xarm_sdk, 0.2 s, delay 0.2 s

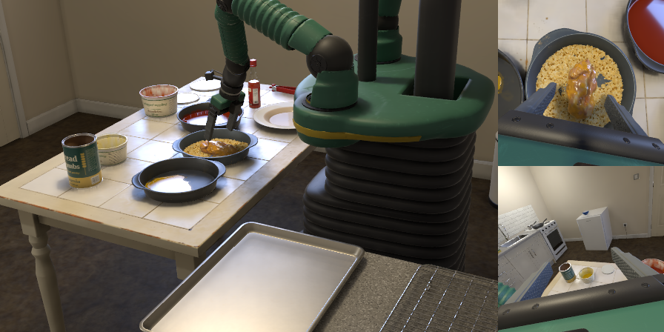R 487 -193 512, 85 47 -24, 46 -88 -8, 110. L 535 -78 87, 36 -9 -93, -26 -97 0, 91. Camera -459 1611 876, 42 -80 -42, -89 -45 -5
right.set_servo_cartesian([486.7, -192.6, 511.6, -162.5, -75.3, 10.8])
right.set_gripper_position(850)
left.set_servo_cartesian([534.6, -77.9, 86.6, -179.7, -21.9, -15.0])
left.set_gripper_position(702)

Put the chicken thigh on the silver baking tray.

right.set_servo_cartesian([486.7, -192.7, 511.7, -162.5, -75.2, 10.8])
left.set_servo_cartesian([534.7, -82.1, 67.8, -180.1, -21.6, -11.9])
left.set_gripper_position(698)
